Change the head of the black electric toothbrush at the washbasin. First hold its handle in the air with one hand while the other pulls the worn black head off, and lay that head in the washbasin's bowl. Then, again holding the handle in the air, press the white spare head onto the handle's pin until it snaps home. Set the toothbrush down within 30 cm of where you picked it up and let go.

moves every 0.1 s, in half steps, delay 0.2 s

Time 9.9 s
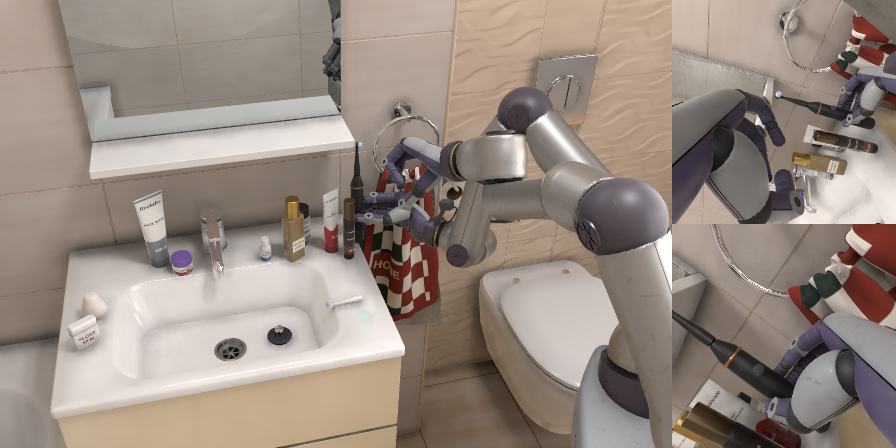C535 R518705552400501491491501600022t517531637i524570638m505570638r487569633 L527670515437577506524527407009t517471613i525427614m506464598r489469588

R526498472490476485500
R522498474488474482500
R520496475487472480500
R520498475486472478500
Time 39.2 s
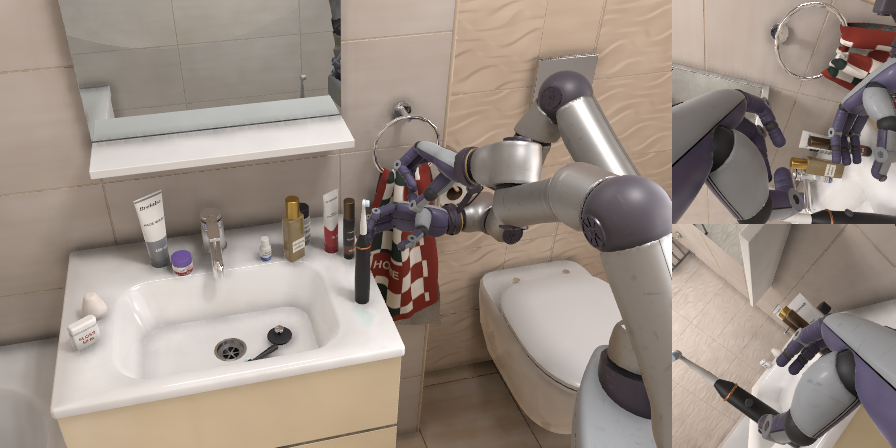C535 R528699524443501418418493557059t517513637i526589638m506590638r485590633 L533672515434574506521527406006t517469613i525429614m505464598r489470588

hold
hold
hold
hold
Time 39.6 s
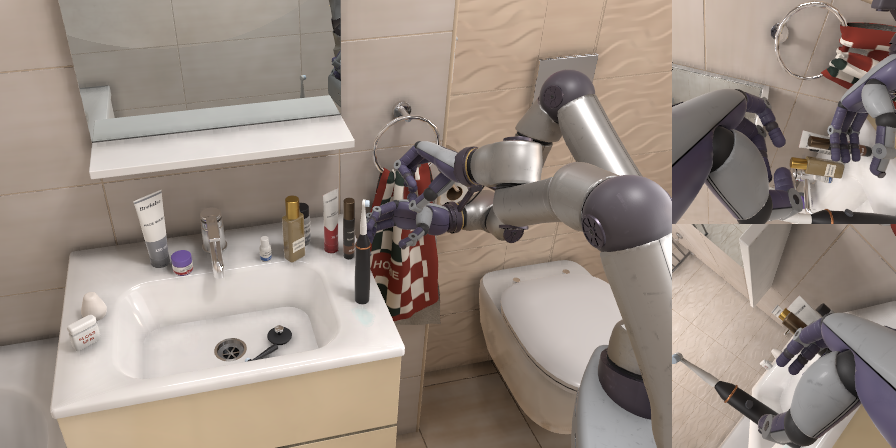C535 R528699524443501418418493557059t517513637i526589638m505590638r485590633 L533672515434574506521527406006t517469613i525429614m505464598r489470588

hold
hold
hold
hold
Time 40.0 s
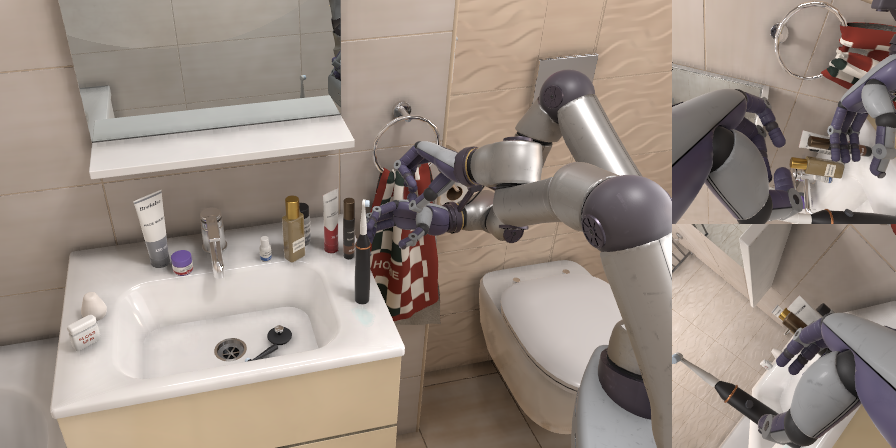C535 R528699524443501418418493557059t517513637i526589638m506590638r485590633 L533672515434574506521527406006t517469613i525429614m505464598r489470588

done
